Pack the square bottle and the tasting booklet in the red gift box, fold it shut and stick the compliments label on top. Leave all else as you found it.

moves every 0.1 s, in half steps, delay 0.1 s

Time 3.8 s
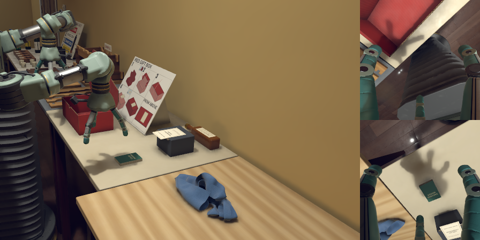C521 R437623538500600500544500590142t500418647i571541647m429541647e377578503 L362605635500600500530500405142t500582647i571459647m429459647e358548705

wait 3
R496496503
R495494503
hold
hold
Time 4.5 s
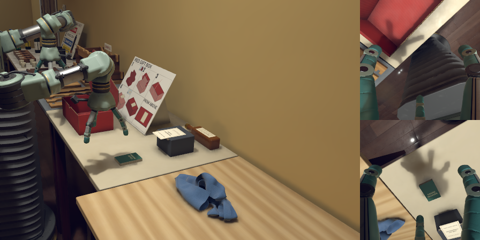C521 R436623539500600500544500590142t500418647i571541647m429541647e377578503 L362605635500600500530500405142t500582647i571459647m429459647e358548705

hold
R510504508500512498500t500502500i498499500m502499500
R521514514500524498500t500511500i491495500m509495500
R535522520500536500500t500512500i490494500m510494500
R539526521500540500500t500510500i491495500m509495500
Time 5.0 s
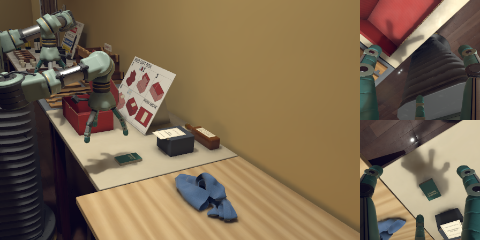C521 R438624540500600500550500587133t500425647i565537647m435537647e379579505 L362605635500600500530500405142t500582647i571459647m429459647e358548705

R541526522500542500500t500507499i491495499m509495499
R539526521500542498500t500506500i491495500m509495500
R539526521500542498500t500505500i490494500m510494500
R539526521500542498500t500506500i496498500m504498500
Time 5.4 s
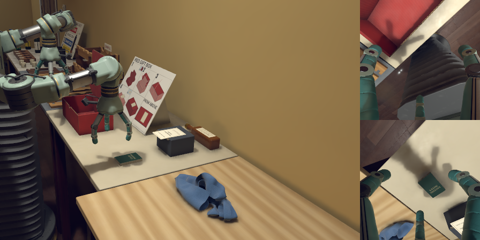C521 R445628543500600500567500574109t500435647i553531647m447531647e384582511 L362605635500600500530500405142t500582647i571459647m429459647e358548705

R539530521500538498500t500507500i496498500m504498500
R537534519498536500500t500501500i499499500m501499500
R530542516498528500500t500505500i486492499m514492499
R524550516500520500500t500501500i499499500m501499500
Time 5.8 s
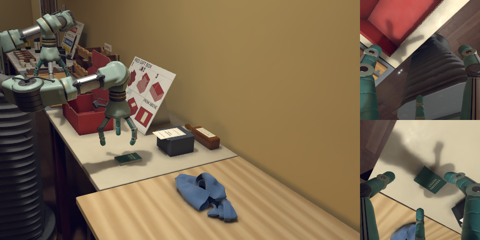C521 R451633546500600500581500559099t500441647i549528647m451528647e388585517 L362605635500600500530500405142t500582647i571459647m429459647e358548705

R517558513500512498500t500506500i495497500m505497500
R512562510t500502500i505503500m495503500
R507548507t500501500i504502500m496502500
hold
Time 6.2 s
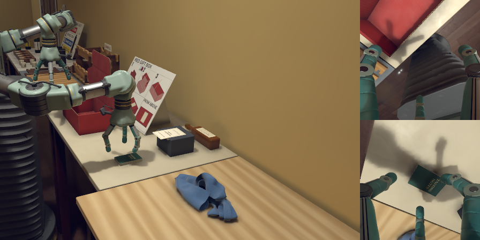C521 R454642547500600500585500553090t500445647i545526647m455526647e389590520 L362605635500600500530500405142t500582647i571459647m429459647e358548705

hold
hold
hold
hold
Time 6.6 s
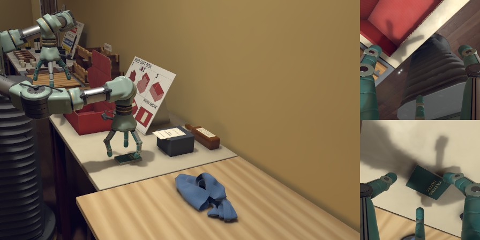C521 R455645548500600500585500553094t500445647i548527647m452527647e389591520 L362605635500600500530500405142t500582647i571459647m429459647e358548705

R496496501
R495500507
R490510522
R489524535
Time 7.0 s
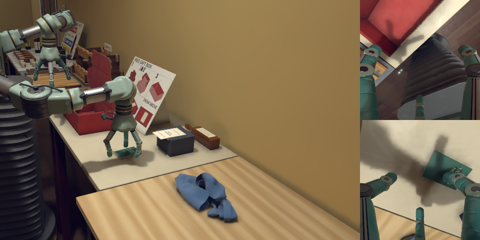C521 R454645548500600500585500553094t500445647i548527647m452527647e389592520 L362605635500600500530500405142t500582647i571459647m429459647e358548705

R488540533
R492546522
R496536511
R497520505
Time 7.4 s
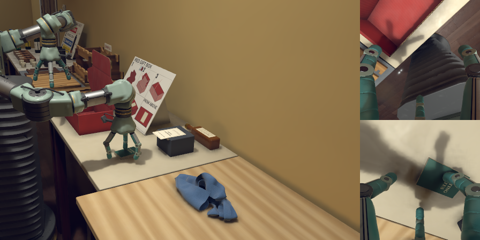C521 R453650552501600500585499553094t500445647i547527646m452527647e389595521 L362605635500600500530500405142t500582647i571459647m429459647e358548705

Ri501501501
hold
Ri502502502
hold
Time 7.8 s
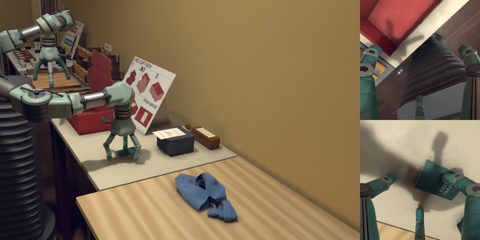C521 R453651553501600502585498553093t500445647i546526645m452527647e389596521 L362605635500600500530500405142t500582647i571459647m429459647e358548705

R496508499i503503502
R496492499
R495478505494498501500
R494472522494492501500i504503502
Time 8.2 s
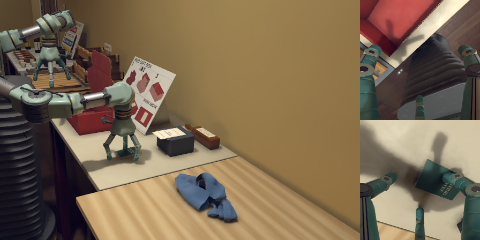C521 R453650552500600502585499553094t500445647i548528647m452527647e389595521 L362605635500600500530500405142t500582647i571459647m429459647e358549705

R491474538496486499500i503502501
R489486547496484499500i499499499
R490506543498484500500
R493524528
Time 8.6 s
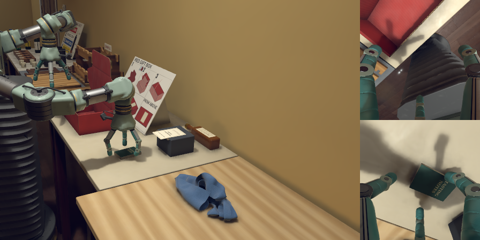C521 R452648558501600500581500559095t500445647i549528647m452527647e391594523 L362605635500600500530500405142t500582647i571459647m429459647e358548705

R497534515
R497528507500498500500
hold
hold
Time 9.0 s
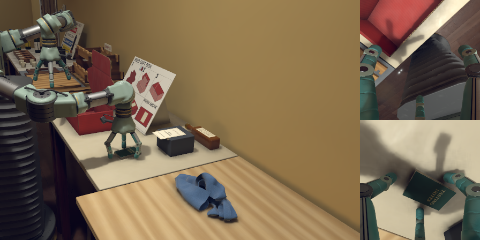C521 R452653560500600500579500561095t500445647i548528647m452527647e391596525 L362605635500600500530500405142t500582647i571459647m429459647e358548705

hold
hold
hold
Rt500505500i495497500m505497500
Rt500511500i490494500m510494500
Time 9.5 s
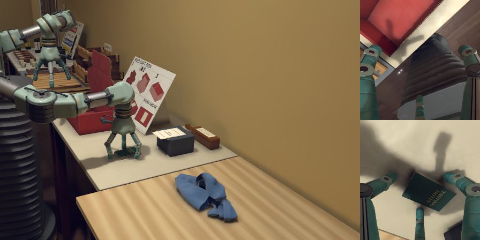C521 R452653560500600500579500561093t500446647i547527647m453527647e391596524 L362605635500600500530500405142t500582647i571459647m429459647e358548705

Rt500511500i490494500m510494500
Rt500511500i490494500m510494500
Rt500512500i490494500m511494500
Rt500502499i497498499m503498499
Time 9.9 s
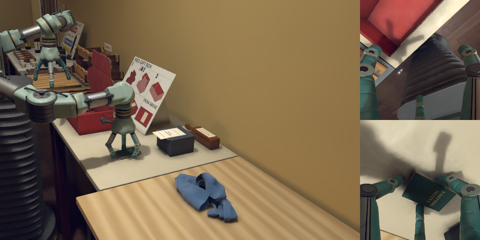C521 R452653560500600500579500561065t500461647i536521647m465520647e391596524 L362605635500600500530500405142t500582647i571459647m429459647e358548705

Rt500505498i492496498m508496498
Rt500508497i485493496m514493495
Rt500511497i482491495m517491495
Rm517493495
